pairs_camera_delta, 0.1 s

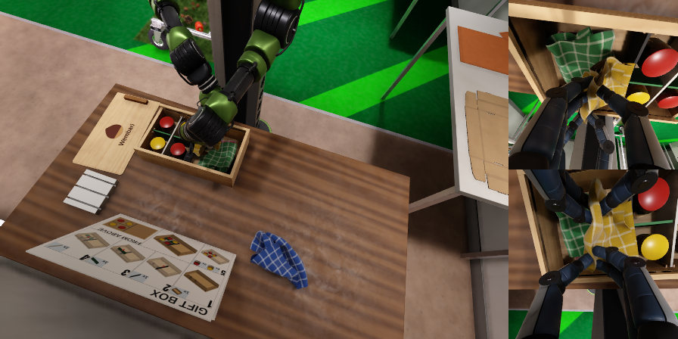R -138 -151 807, -10 64 77, -96 -27 10, 0, tips 0 -8 145, 12 7 147, -12 8 146. L -167 -88 787, 6 16 99, -96 -27 10, 0, tips 0 10 146, 12 -5 148, -12 -4 147. Base. Camera 813, 7 -41 -91

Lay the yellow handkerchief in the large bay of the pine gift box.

R: position x=+20 y=+10 z=+10 rotation rx=-0.8 ry=+2.4 rz=-1.1 thumb thumb_x=+0 thumb_y=+23 thumb_z=-14 index index_x=+0 index_y=-19 index_z=-9 middle middle_x=+0 middle_y=-18 middle_z=-9 | L: position x=+18 y=+10 z=+8 rotation rx=-0.8 ry=+2.4 rz=-1.1 thumb thumb_x=+0 thumb_y=-25 thumb_z=-14 index index_x=+0 index_y=+23 index_z=-12 middle middle_x=+0 middle_y=+20 middle_z=-11 | base forward=+0 left=+0 turn_left=+0.0
